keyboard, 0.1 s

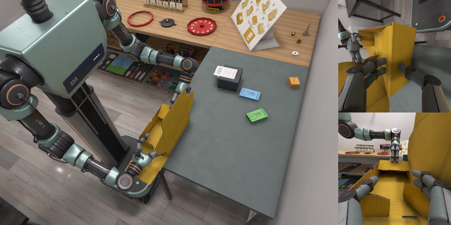R -163 863 480, 49 4 87, 87 -10 -49, 75, tips 0 -45 145, 12 45 147, -12 49 146. L -64 882 653, -36 68 -64, 34 73 59, 25, tips 0 17 142, 12 -24 145, -12 -24 145. Base. Camera 1764, -9 81 58, 99 11 0

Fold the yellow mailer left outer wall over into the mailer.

R> index 0 1 0 L> f2 s2 i4 l2 z4 thumb 0 -2 0
